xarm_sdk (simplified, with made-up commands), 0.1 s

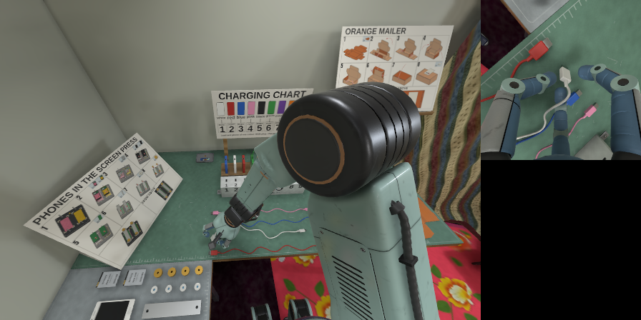R 314 260 36, 3 42 -91, 93 32 18, 27, tips 0 -15 147, 29 17 147, -14 8 147. Base. Camera 55 200 695, 70 -8 -71, -12 -99 0
arm.set_servo_cartesian([314.4, 259.8, 36.2, 168.5, -22.2, 113.5])
arm.set_gripper_position(163)
arm.move_thumb(0.0, -15.4, 146.8)
arm.move_index(29.2, 17.1, 146.7)
arm.move_middle(-13.6, 7.8, 146.9)
base.move(0.0, 0.0, 0.0)

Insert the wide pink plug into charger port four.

arm.set_servo_cartesian([317.0, 255.7, 41.7, 171.1, -16.0, 114.2])
arm.set_gripper_position(164)
arm.move_thumb(0.0, -14.7, 146.6)
arm.move_index(28.8, 16.7, 146.3)
arm.move_middle(-13.3, 8.1, 146.6)
base.move(-0.1, -0.2, 0.0)
